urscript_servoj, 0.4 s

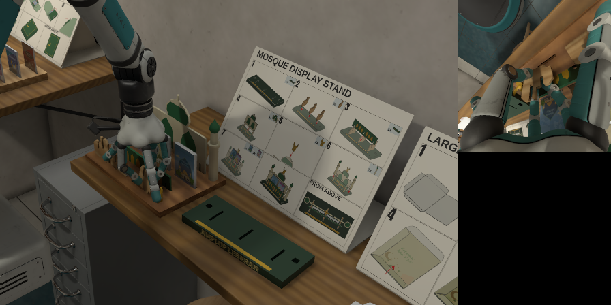R joints -21 34 112 -10 37 36, 514 151 54, -1 -11 -99, 99 -12 0, 19, tips 0 -18 147, 111 -36 131, 10 14 147, -10 14 147, -112 -36 130. Torso joints 702. Base. Camera -108 -725 811, 59 59 -54, 73 -69 4
servoj([-0.3713, 0.5986, 1.9507, -0.1660, 0.6524, 0.6317])
rq_move(224)
set_thumb([0.000, -0.018, 0.147])
set_index([0.111, -0.036, 0.131])
set_middle([0.010, 0.014, 0.147])
set_ring([-0.010, 0.014, 0.147])
set_little([-0.112, -0.036, 0.130])
set_torso([0.702])
set_base([0.000, 0.000, 0.0000])

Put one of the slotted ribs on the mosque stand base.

servoj([-0.3788, 0.6064, 1.9455, -0.1849, 0.6578, 0.6393])
set_index([0.113, -0.037, 0.129])
set_middle([0.010, 0.015, 0.147])
set_ring([-0.011, 0.014, 0.147])
set_little([-0.114, -0.037, 0.128])
set_base([0.000, 0.000, -0.0001])
